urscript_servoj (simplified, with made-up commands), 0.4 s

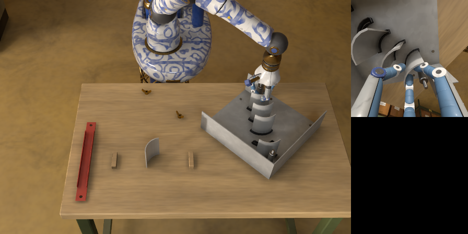R joints -18 39 43 91 -30 63 -112, 398 363 956, 0 -2 -100, -100 -2 0, 20, tips 0 -18 147, 16 9 146, -15 9 146. Torso joints 527. Base. Camera 1424 13 2141, -62 2 -79, 2 100 1
servoj([-0.3139, 0.6735, 0.7503, 1.5953, -0.5151, 1.0919, -1.9557])
rq_move(219)
set_thumb([0.000, -0.018, 0.147])
set_index([0.016, 0.009, 0.146])
set_middle([-0.015, 0.009, 0.146])
set_torso([0.527])
set_base([0.000, 0.000, 0.0000])

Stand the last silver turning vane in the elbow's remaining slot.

servoj([-0.2706, 0.6075, 0.7631, 1.5923, -0.4608, 1.1391, -1.9337])
rq_move(212)
set_thumb([0.000, -0.020, 0.147])
set_index([0.018, 0.010, 0.146])
set_middle([-0.017, 0.010, 0.146])
set_base([0.000, 0.000, 0.0001])
